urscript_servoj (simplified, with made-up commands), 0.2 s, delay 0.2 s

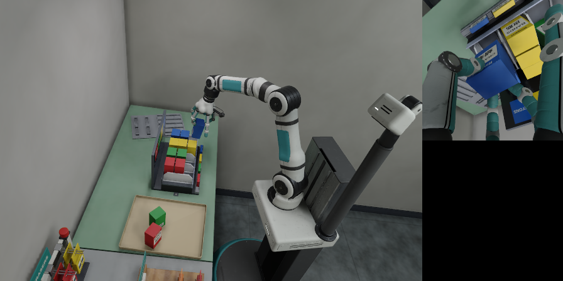R joints 60 19 94 9 60 -57, 380 -475 245, 18 -3 -98, 98 -12 18, 46, tips 0 -31 147, 96 -31 142, 18 25 147, -18 25 146, -89 -29 145. Torso joints 683. Base. Camera 654 774 1228, -21 -73 -65, -98 16 13
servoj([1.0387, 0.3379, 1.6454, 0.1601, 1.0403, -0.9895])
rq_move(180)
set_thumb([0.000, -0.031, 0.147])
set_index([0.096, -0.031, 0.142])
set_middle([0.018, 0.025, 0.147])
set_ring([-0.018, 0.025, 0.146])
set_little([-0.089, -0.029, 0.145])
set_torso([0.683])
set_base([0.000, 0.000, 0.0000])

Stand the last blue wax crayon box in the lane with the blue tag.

servoj([1.0454, 0.3765, 1.6731, 0.1755, 0.9659, -0.9354])
rq_move(204)
set_thumb([0.000, -0.022, 0.143])
set_middle([0.013, 0.018, 0.144])
set_ring([-0.014, 0.020, 0.144])
